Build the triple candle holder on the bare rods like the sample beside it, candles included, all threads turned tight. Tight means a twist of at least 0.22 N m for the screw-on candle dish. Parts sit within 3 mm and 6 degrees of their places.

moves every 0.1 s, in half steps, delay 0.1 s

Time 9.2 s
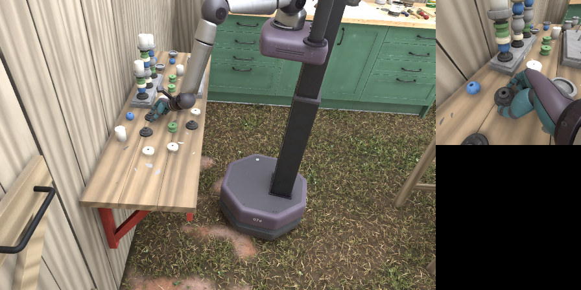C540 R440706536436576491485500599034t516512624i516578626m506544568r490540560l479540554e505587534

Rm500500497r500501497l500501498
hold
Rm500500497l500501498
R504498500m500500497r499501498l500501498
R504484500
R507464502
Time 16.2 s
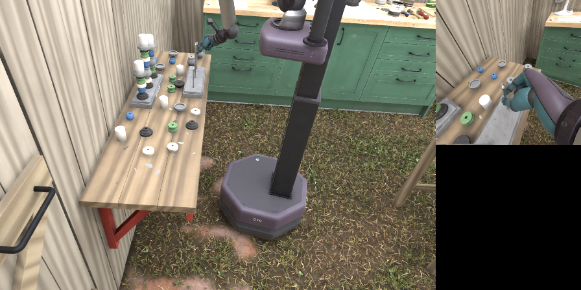C540 R486673646436576491486500599000t515536625i516556626m506544574r490540566l479539560e507552609

Rt500503499i500495499
Rt500501499i500498499
Ri500499500
R506488500t500498500i500501500
R515472501499500498500t500496500i500503500
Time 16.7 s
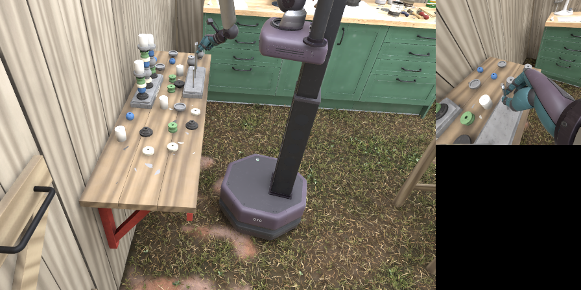C540 R486673646436576491486500599000t515536625i516557626m506544574r490540566l479539560e507552609

R515452501500500494500t500494500i500505499
R507438497502502489500t500486500i499515499
R486432490504502481500t500476500i499525499
R464436484503502475500t500472500i499529500
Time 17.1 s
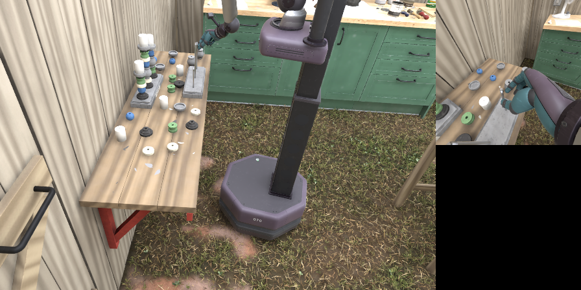C540 R488665646439579492486500599013t515527625i515566626m506544574r490540566l479539560e510544607

R440452472504502471500t500480500
R421470462504500466500e493464364
R407494448504502464500
R400514435504502464500
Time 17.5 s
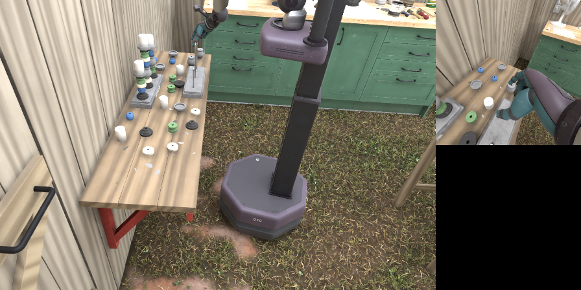C540 R476658640457590495487500599050t515503625i515591626m506544574r490540566l479539560e511532583

R405536425504502466500
R417552423503502469500
R438564423504502471500
R461574427504500471500
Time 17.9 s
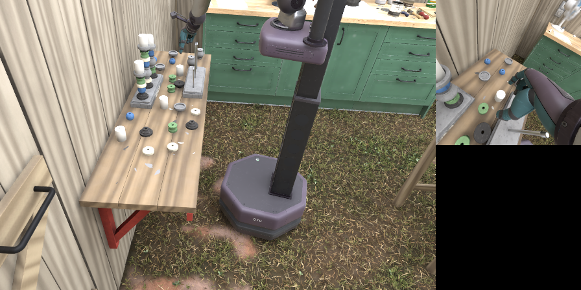C540 R463665629473596496488500599050t515502625i515591626m506544574r490540566l479539560e506543559

R488584430506498470500
R509594433505498468500
R520598435503502469500
R524598439504504471500
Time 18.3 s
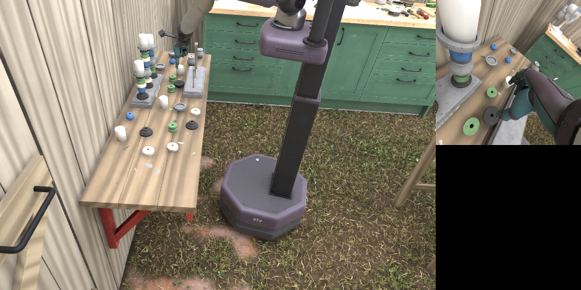C540 R461682615493600499488500599050t515502625i515591626m506544574r490540566l479539560e506571533

R520586452502506478500
R514570469502506484500
R508546486
hold
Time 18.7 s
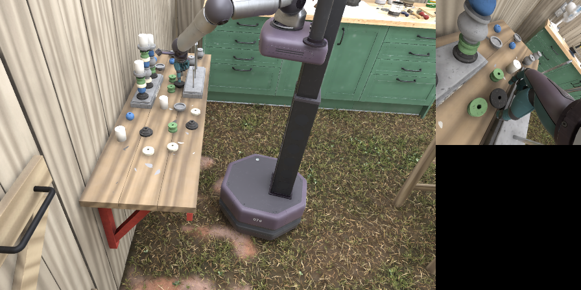C540 R464695609504600501491500600050t515502625i515591626m506544574r490540566l479539560e508584528

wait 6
R503498503
hold
hold
hold
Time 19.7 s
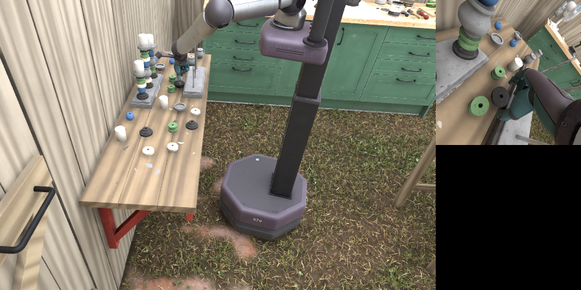C540 R464696609505600501491500600050t515502625i515591626m506544574r490540566l479539560e508587528

R501510502
R499522503t500503500i500497500
R500530504
R501528504i500497500
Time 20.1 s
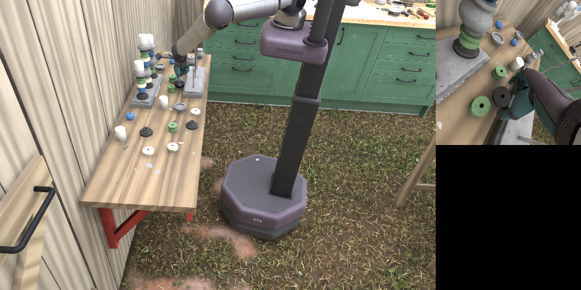C540 R464699609505600501491499600048t515504625i515589626m506544574r490540566l479539560e508588528

R501520502t500503500i500497500
R503510501i500497500
Ri500497500
Rt500502500i500496500
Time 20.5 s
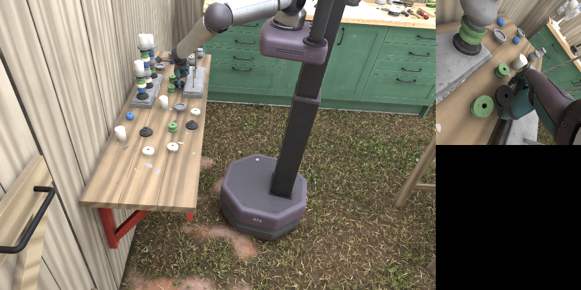C540 R464702609505600501491499600043t515507625i515586626m506544574r490540566l479539560e508592529

Rt500502500
Rt500502500i500496500
Rt500503500i500496500
Ri500496500
Rt500503500i500495500
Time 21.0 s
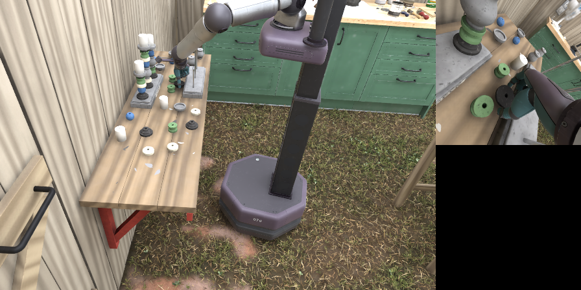C540 R464702609505600501491500600038t515509625i515581626m506544574r490540566l479539560e508592529

Rt500503500i500495500
Rt500499500i500499500
Rt501504499i501495499m500500499r500500499l500500499
Rt501509499i501491498m500500497r500500497l501500498e489484515
Rt500512499i501489498l501500497e479466529
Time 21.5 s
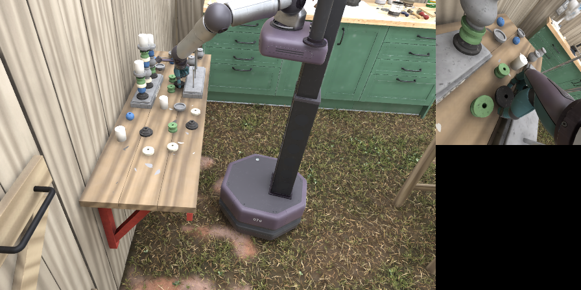C540 R464702609505600501491499600035t515510624i515577625m506544574r490540566l478539559e508591529

Rm500500497r500500497e476458537
Rt500513499i501488499m500500497r500500497l501501497e477460536
Rm500500497r500500497e479466536
Rm500500497r500500497l500500498
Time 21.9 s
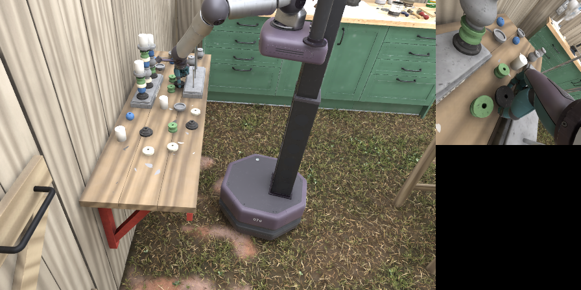C540 R464702609505600501491499600034t515511624i515576625m506544570r490540562l479539556e505586534

Rm500500497r500500497l500500498
hold
Rm500500497r500501497l500501498
R503498501
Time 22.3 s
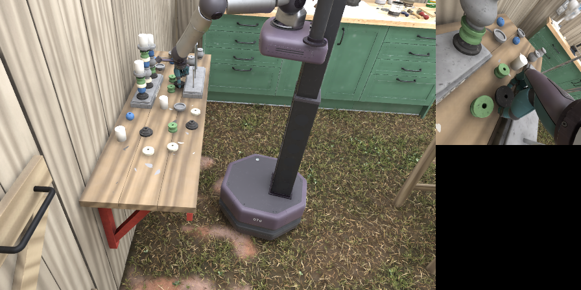C540 R464702609505600501491499600034t515511624i515576626m506544566r490540559l479540553e503583537

hold
Rt501513499m500501498r499501499l500501499
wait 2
Rr500502499l500501499
hold
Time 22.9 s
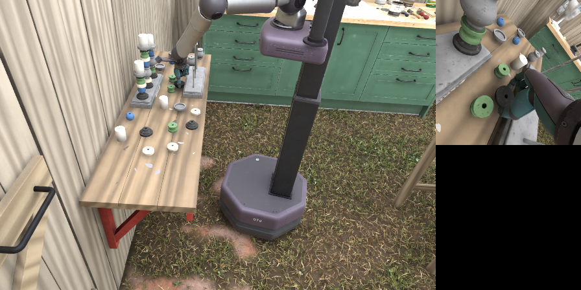C540 R464702609505600501491500600035t515511624i515576626m506545563r490543556l478542551e503583537

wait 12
R500482500499498498500
R497462499499494498500
R495440493500484494500
R496428484503474490500
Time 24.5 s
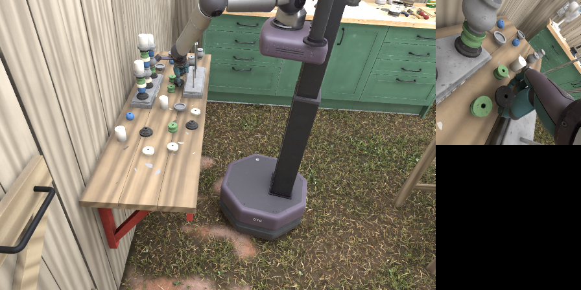C540 R463698609506600501489500599035t515511624i515576626m506545563r490543556l478542551e503581537

R496428472503466486500
R494436462504462483500
R492452450506460481500
R487466439509458477500
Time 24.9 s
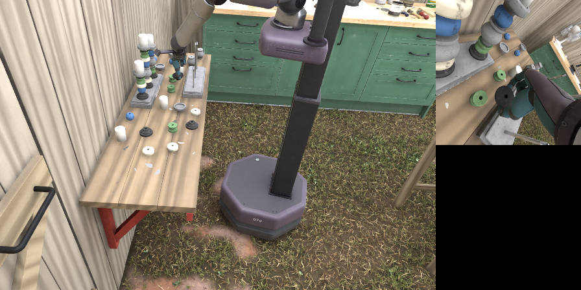C540 R463687604514599505470500595035t515511624i515576626m506545563r490543556l478542551e506570534

R484480429510458477500
R483488423511458479500
R482494419512458481500
R483498417514458480500
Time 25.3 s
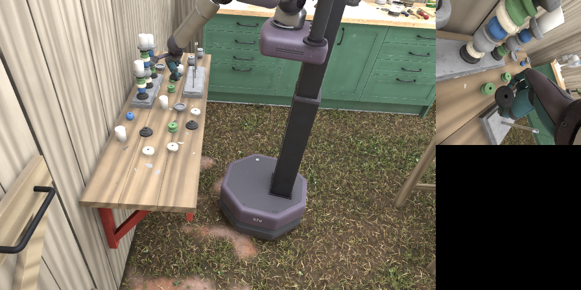C540 R460683592524596515447500585035t515511624i515576626m506545563r490543556l478542551e511567527

R483496417514460482500
R484494418517460483500
R485492420518460485500
R487490421518458485500
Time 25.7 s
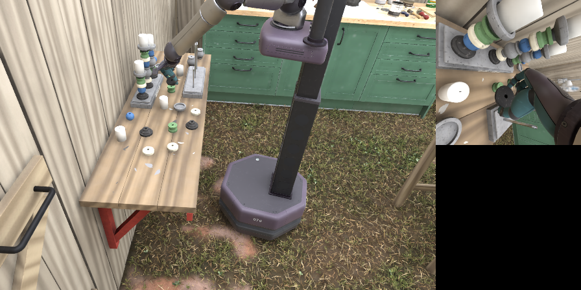C540 R457683578529591531428500569035t515511624i515576626m506545563r490543556l478542551e517569519

R488490423517458487500
R488490423517458487500
R489494425519458488500
R489498425522458490500
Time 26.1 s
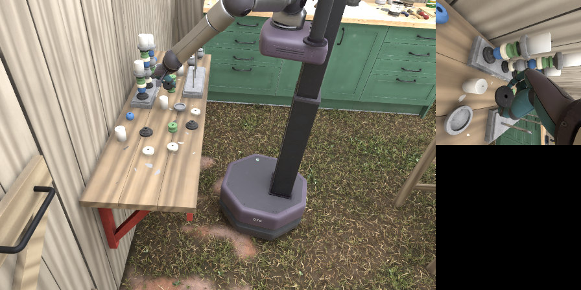C540 R454681563526583549411500546035t515511624i515576626m506545563r490543556l478542551e525572510

R489504425521458492500
R489510425521458494500
R489514425522460496500
R489518427524458495500
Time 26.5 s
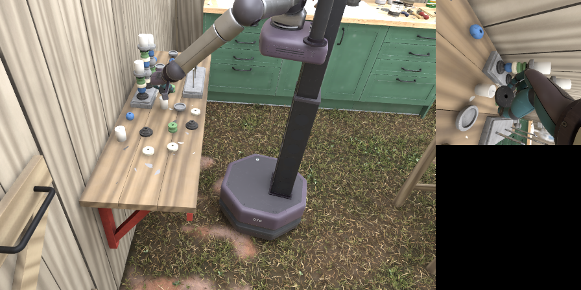C540 R451682552517576563403500526035t515511624i515576626m506545563r490543556l478542551e531576505

R490522429523458498500
R491528433521458498500
R494532438522460500500
R495534446520462501500
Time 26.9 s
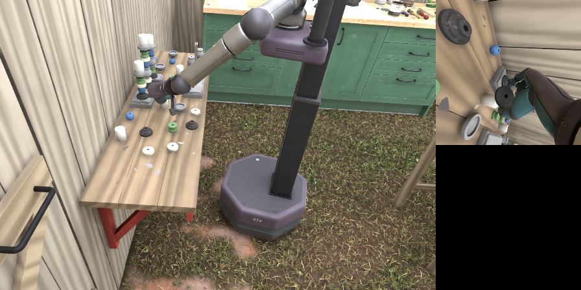C540 R449686540501566575400500501035t515511624i515576626m506545563r490543556l478542551e539586499

R495534459515470501500
R498532473509478501500
R499522485505488502500
hold
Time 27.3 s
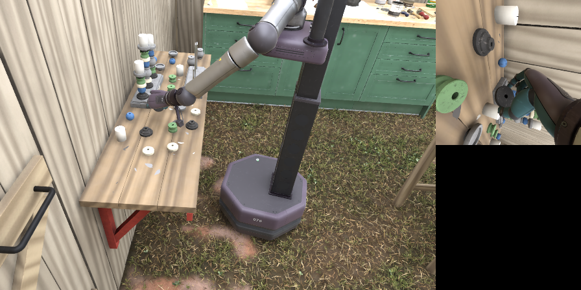C540 R447692533486559580401500483035t515511624i515576626m506545563r490543556l478542551e545597497

hold
hold
hold
R503498503e484488504
Re473474508
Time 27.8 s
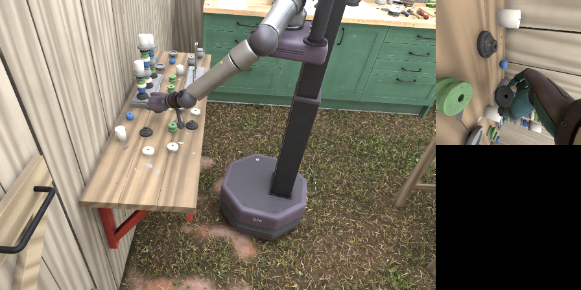C540 R447692533485558580402500482035t515511624i515576626m506545563r490543556l478542551e546598497

Re460466513
Re455464517
Re455460522
Re452462525
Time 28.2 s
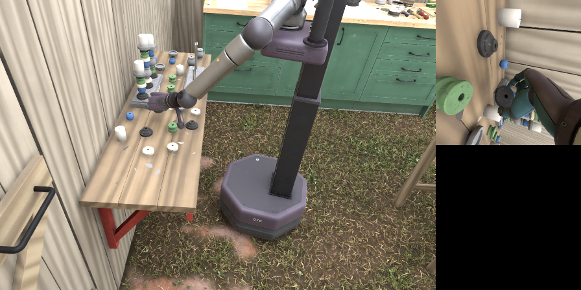C540 R447692533486558580402500483035t515511624i515576626m506545563r490543556l478542551e540593499

Re449460530
Re448466533
hold
hold
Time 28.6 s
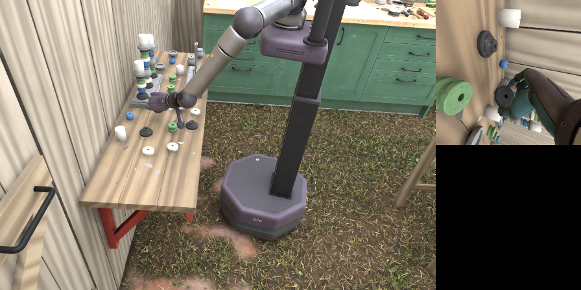C540 R447692533486558580402500483035t515511624i515576626m506545563r490543556l478542551e530586505

hold
hold
hold
R501514502
R501530502
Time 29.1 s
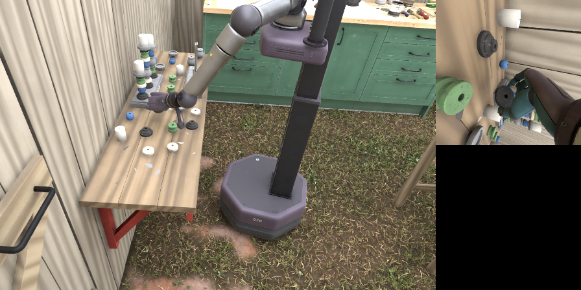C540 R447692533486559580402499482035t515511624i515576626m506545563r490543556l478542551e530586505

R503542501
R503544501
R503536501
R503528503
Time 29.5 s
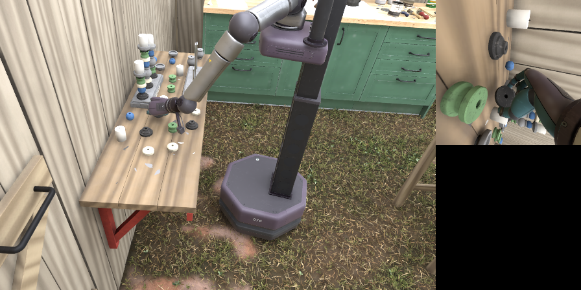C540 R447699533486558580402500483035t515511624i515576626m506545563r490543556l478542551e529591506

R503514501
Rt500510500i501491499
Rt500503500i500497500
Rt500499500i500501500
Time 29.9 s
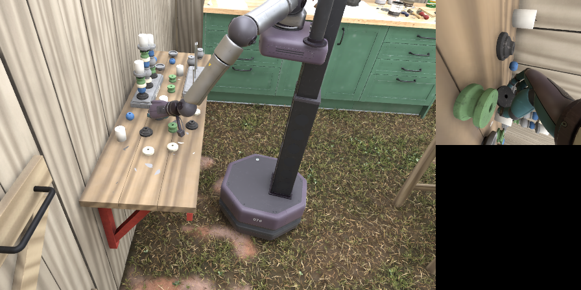C540 R447702533486558580402500483035t515511625i515577626m506545563r490543556l478542551e529595507

Rt500497500i500503500
Rt500495500i500505500
Rt500488500i500514500m500499505r500498504l500498504
Rt500493500i500512500m500500506r500499503l500499503
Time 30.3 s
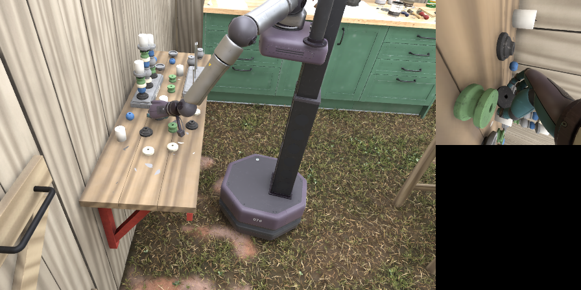C540 R447702533486559580402500483044t515505625i515584626m506545564r490543557l478542551e529595507

Rt500498500i500507500m500500506r500498507l501498506
Rm500500506r500500504l501500503
Rm500499505r500500504l500500503
Rm500499504r500500502l500500502
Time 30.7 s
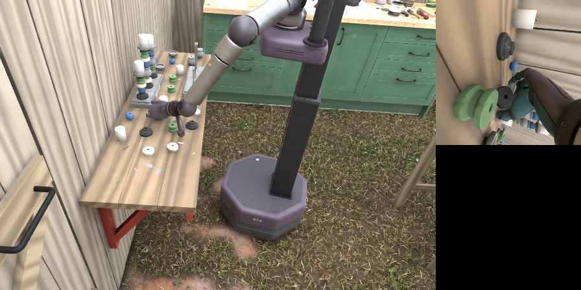C540 R447702533486559580402500483050t515503625i515591626m506544572r490541563l478540557e529595507

Rr500500502
hold
Rr500500502l501500501
R503496501i500501500r500499502l501499501
R502482499497500499500t500505500i500496500m500500499r500499500l501499500
R502464499495500498500t500501500i501500500m500501500r500499500l500499501
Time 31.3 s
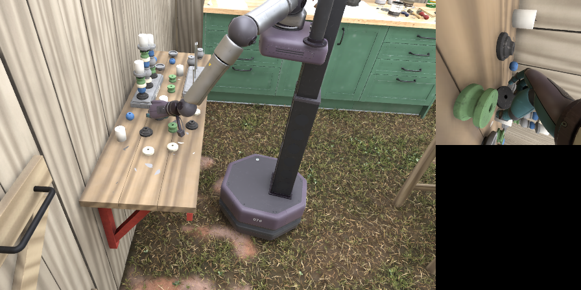C540 R447702533486559580402500483048t515504625i515591626m506543574r490540566l479539559e529594506

R501444497489500498500t500506500i500495500m500500499r500500499l500500499
R502434499480500497500t500496500i500503500m500500501r500500501l500500501
R501434497468500495500
R503440501461500493500
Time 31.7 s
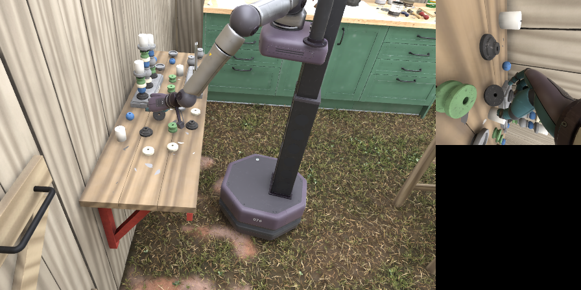C540 R447693532486565575402500482047t515505625i515589626m506544574r490540566l479539559e530586505

R502452506456498491500i500501499
R502466510452498493500
R502478512451500491500
R504486516451500491500
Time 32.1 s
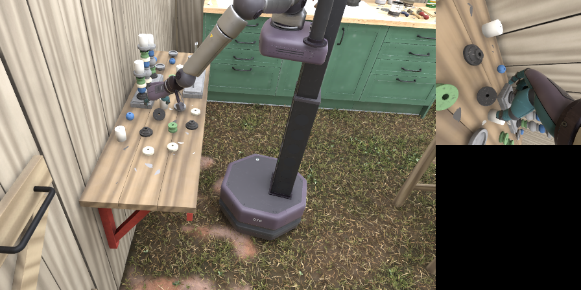C540 R447686532490585552402499481051t515502625i515591625m506544574r490540566l479539560e532571504

R504488516453500490500
R506488515453500490500e558590456
R504486509451500491500e525564482
R504488509451498491500
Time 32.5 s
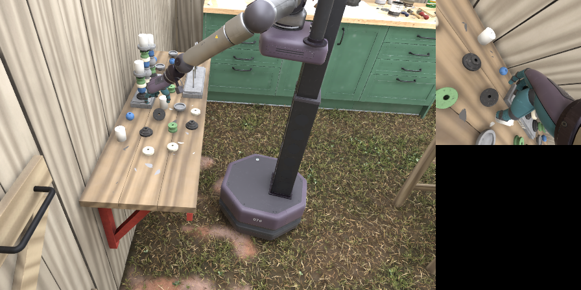C540 R447685534496596526402501482051t515502625i515591625m506544574r490540566l479539560e541582498

R502492512450498493500
R502494512452498493500
R502500512452500493500
R504508511451500491500
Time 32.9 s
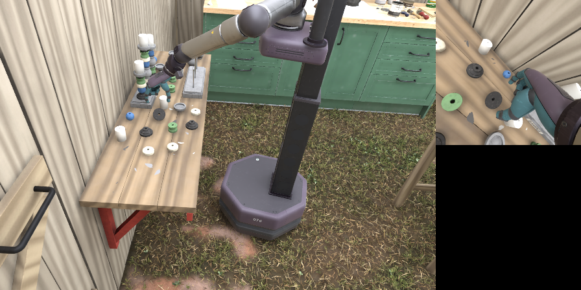C540 R448684534500600502402500481051t515502625i515591625m506544574r490540566l479539560e536584501

R504514511451500491500
R504520509451498491500
R502520510452498493500e438526556
R502520510451498491500e441536559
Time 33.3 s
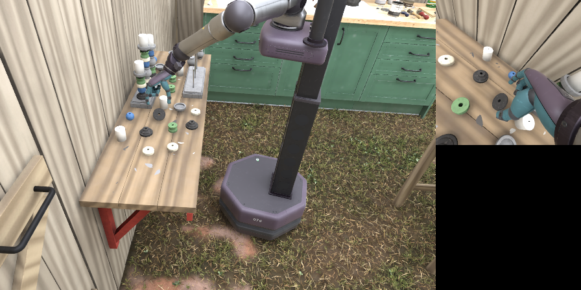C540 R448687535505596473402500481051t515502625i515591625m506544574r490540566l479539560e524584509

R504518509454500492500e443532563
R504518509456500491500e447528563
R503522507466500494500
R502524506477500496500
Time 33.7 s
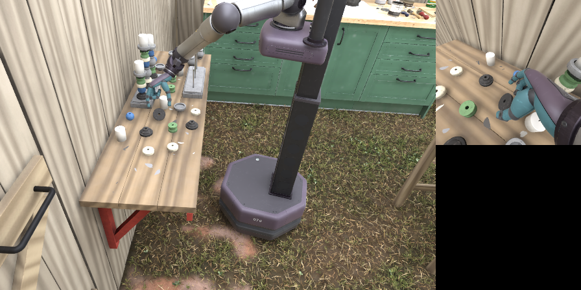C540 R448690535511584447402500480051t515502625i515591625m506544574r490540566l479539560e513590522

R503518503489500498500
hold
hold
R503500501
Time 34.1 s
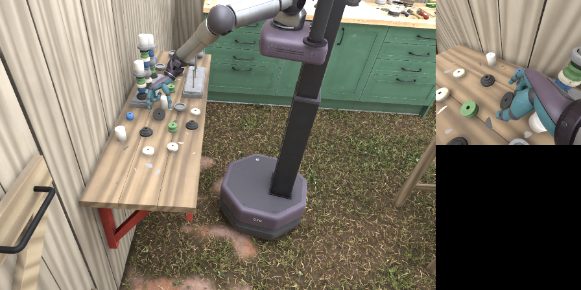C540 R448693535511581443402500480051t515502625i515591625m506544574r490540566l479539560e511593525

hold
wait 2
R499508503500498500500
R498520505
R498532505
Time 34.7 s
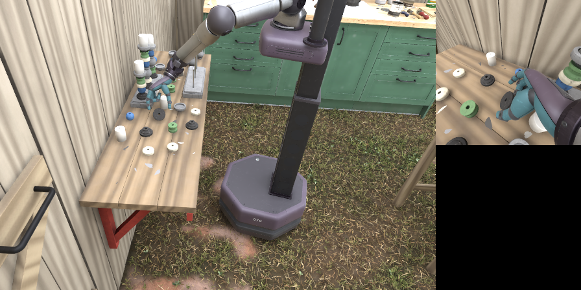C540 R448694535512581443402500480051t515502625i515591625m506544574r490540566l479539560e510594526

R500536504t500503499i500494500
R501534502
R503530501t500504500i500494500
R502518499t500506500i500494500
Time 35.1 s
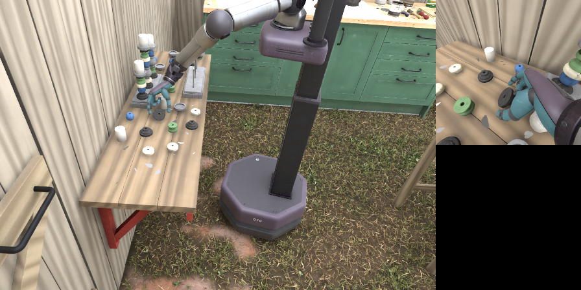C540 R448701536512581443402500479045t515505624i515586625m506544574r490540566l479539560e509598528

Rt500506500i500494500
Ri500494500
Rt500505500i500495500
Rt500504500i500495500
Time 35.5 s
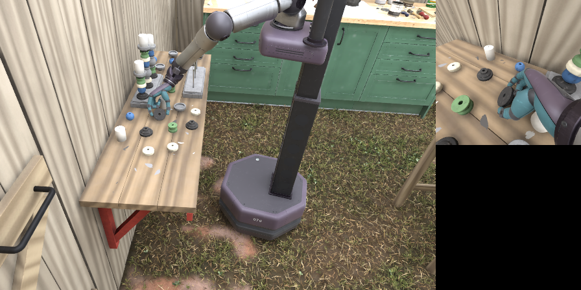C540 R448702536512581443402500479036t515511624i515579625m506544574r490540566l479539560e509599529

Rt500499500i500500501
Rt500504500i500496500m500500499r500500499l500500499
Rt500508500i501491499m500500497r500500497l500500498
Rt501512499i502488498l501500497
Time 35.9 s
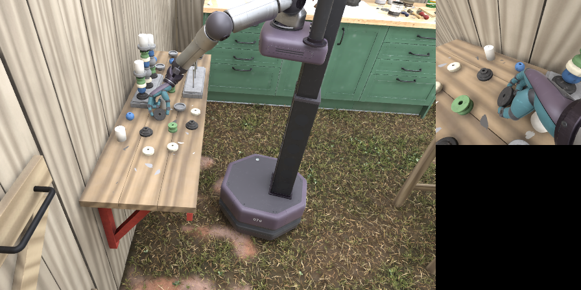C540 R448702536512581443402500479034t515511624i515578625m506544573r490540565l478539559e509599529

Ri501489498m500500497r500500497
Rt501513499i501488498m500500497r500500497l501501497
Rm500500497r500500497
Rm500500497r500500497l500500498
Rm500500497r500500497l500500498
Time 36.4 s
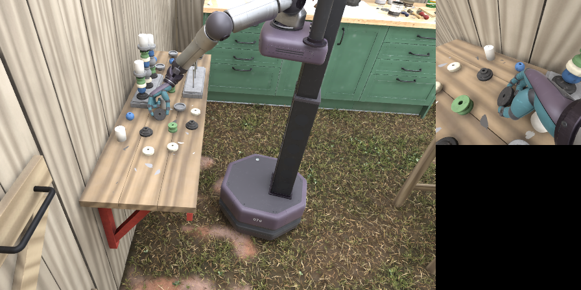C540 R448702536512581443402500479033t515512624i515577625m506544569r490540561l479540555e509599529

R503492501505500502500
R502486499514500503500m500500497r500501497l500501498e517490472
R501474497526500505500e531478452
R503466497535500508500
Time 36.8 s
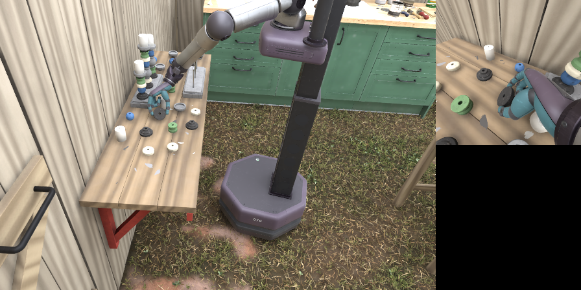C540 R448701536511584447402500479033t515512624i515577625m506544565r490541558l479540553e510598527

R504462494542500510500m500501498r499501499l500501499
R504464494547500510500
R504474494549500509500
R502486495549500509500r500501499l500501499e565494439
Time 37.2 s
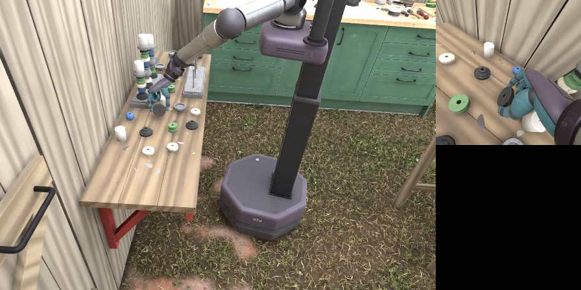C540 R448695535506596473402500479034t515512624i515577625m506545563r490542557l478541552e521591513

R502494495547500510500e570502441
R502498495547500510500
R502496495547500512500
R502498495549500511500
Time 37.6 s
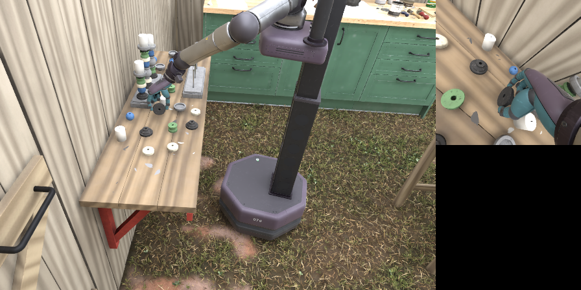C540 R447695536500600500402500480034t515512624i515577625m506545563r490542556l478542551e532591504

R503498497549500511500
R502500495549500509500e540502476
R502500495547500510500
R503502497547500510500
